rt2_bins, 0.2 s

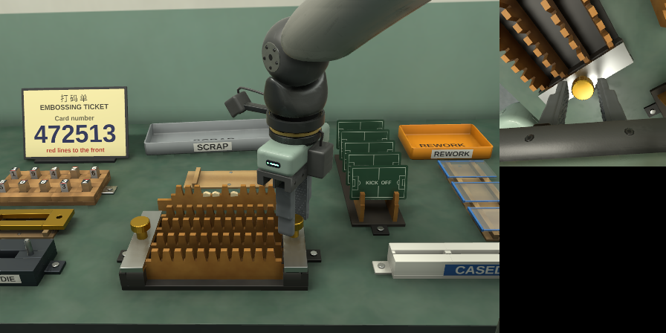R 354 235 867, 0 0 -100, 88 -48 0, 33. Camera -205 260 1239, 88 5 -47, 4 -100 -3

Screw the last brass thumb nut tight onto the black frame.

0 128 128 128 128 128 220 178
